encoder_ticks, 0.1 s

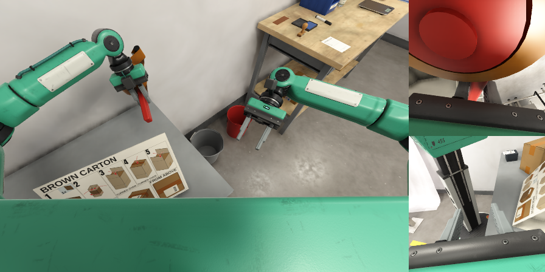R joints 63 49 -79 107 140 -89 -94, 379 -135 343, -79 50 -36, 53 85 0, 50. L joints 66 45 -66 95 93 -95 61, 576 220 305, -21 -26 -94, 25 -94 21, 22. Torso joints 772. Base. Head 0 58. Camera 125 0 787, 52 0 -85, -1 -100 0
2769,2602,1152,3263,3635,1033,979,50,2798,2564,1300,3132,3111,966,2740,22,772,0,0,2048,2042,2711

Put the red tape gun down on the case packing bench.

2769,2602,1152,3263,3635,1032,979,50,2778,2599,1275,3121,3074,939,2606,0,772,0,0,2048,2043,2711
